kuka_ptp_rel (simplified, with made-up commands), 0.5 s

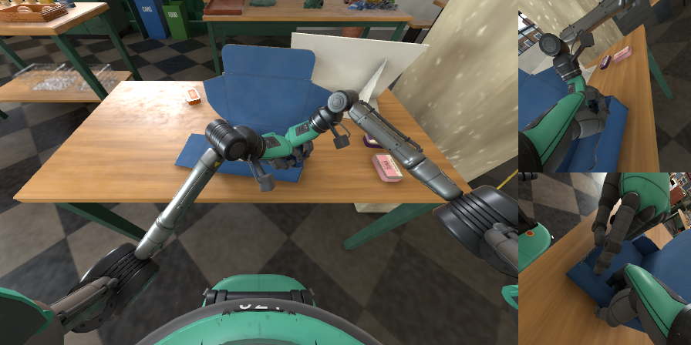R joints 54 36 -46 91 74 -81 -52, 519 -126 822, 8 -16 -98, 3 99 -16, 16, tips 15 24 124, 16 66 125, 6 45 68, -10 41 63, -22 40 55. L joints 28 11 -37 119 -151 80 170, 438 -56 874, 16 -10 -98, -51 84 -17, 0, tips 33 -78 95, 28 -111 121, 5 -40 64, -10 -38 59, -22 -38 54. Torso joints 224. Base. Head 0 46. Camera 140 1 1264, 58 0 -81, 0 -100 0

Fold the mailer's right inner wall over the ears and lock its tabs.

R: PTP_REL {A1 -0.05, A2 0.09, A3 0.02, A4 0.25, A5 -0.02, A6 0.00, A7 0.13}
R: GRIP(15.4)
R: SET_thumb({thumb_x -0.1, thumb_y 1.3, thumb_z -0.1})
R: SET_index({index_x -0.7, index_y 1.5, index_z 0.3})
R: SET_middle({middle_x 0.1, middle_y -0.3, middle_z 4.7})
R: SET_ring({ring_x 0.1, ring_y -1.2, ring_z 1.3})
R: SET_little({little_x 0.4, little_y -1.7, little_z 3.9})
L: PTP_REL {A1 1.09, A2 -0.68, A3 0.18, A4 0.66, A5 0.18, A6 1.79, A7 0.64}
